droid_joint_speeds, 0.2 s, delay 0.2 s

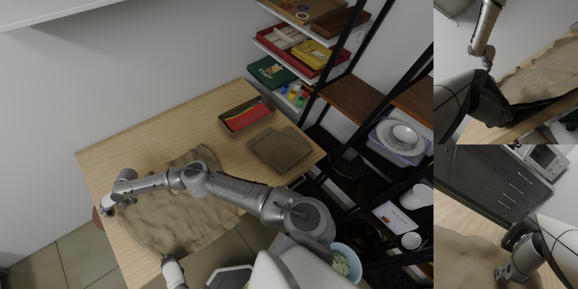R joints 65 11 -74 42 96 -37 -36, 752 35 18, 1 2 -100, 42 91 2, 47, tips 13 19 134, 25 83 136, 7 82 135, -11 83 131. L joints -19 16 -49 109 -57 -29 63, 402 21 31, 48 -21 -85, -81 26 -53, 0, tips 17 -39 135, 19 -55 135, 8 -52 136, -12 -51 132. Torso joints 828. Base. Camera 184 27 1087, 34 -45 -83, -79 -62 2

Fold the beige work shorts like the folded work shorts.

[-0.01, 0.04, -0.02, 0.08, -0.03, 0.02, 0.06, 0.65, 0.000, 0.005, 0.000, 0.000, -0.007, -0.003, 0.000, -0.012, 0.000, 0.000, -0.008, 0.000, 0.00, 0.00, 0.00, 0.00, 0.00, 0.00, 0.00, 1.00, 0.000, 0.000, 0.000, 0.000, 0.000, 0.000, 0.000, 0.000, 0.000, 0.000, 0.000, 0.000, 0.000, 0.000, 0.000, 0.00]
